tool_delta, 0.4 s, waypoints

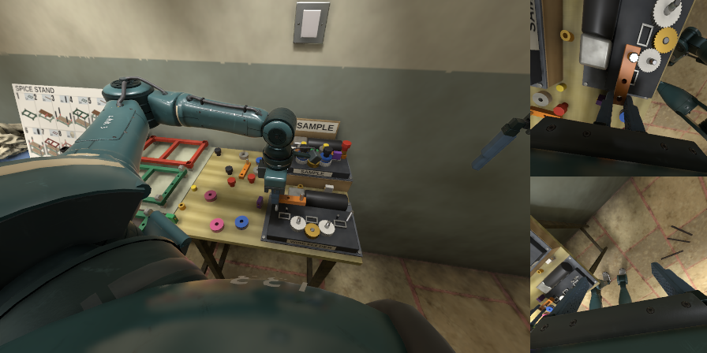R 458 214 226, 0 100 0, 81 0 -58, 110. L 29 380 317, 0 100 0, -16 0 -99, 19. Base. Camera 477, 0 69 72, 100 0 0

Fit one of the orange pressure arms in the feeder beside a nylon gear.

R501501500 L500500514500500500496 B500500500
